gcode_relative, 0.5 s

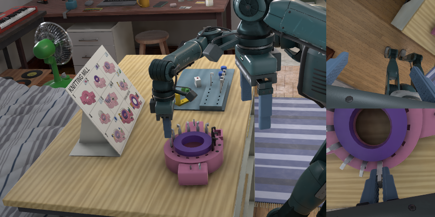R 533 -102 104, 1 0 -100, 19 98 0, 8. L 387 331 388, 0 0 -100, 0 -100 0, 110. Base. Camera 608 1077 800, -5 -89 -46, -99 11 -10

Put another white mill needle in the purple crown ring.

T1 G91 G1 X-0.2 Y-0.1 Z-12.6 A0.0 B0.0 C0.0 S5.3
